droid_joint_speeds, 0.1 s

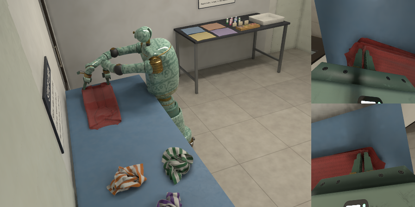R joints 98 16 -100 54 -121 67 -161, 731 -136 862, 44 4 -90, 13 -99 2, 8. L joints 97 -17 -97 56 -120 91 -126, 505 -165 858, 7 -11 -99, -12 99 -12, 8. Torso joints 250. Base. Camera 405 2226 1986, -12 -85 -51, -98 19 -9

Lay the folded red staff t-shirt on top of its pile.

[0.02, 0.06, -0.01, 0.09, -0.02, 0.00, 0.04, 0.63, 0.01, -0.03, 0.00, -0.01, 0.00, 0.00, 0.02, 0.62, 0.000, 0.000, 0.000, 0.00]
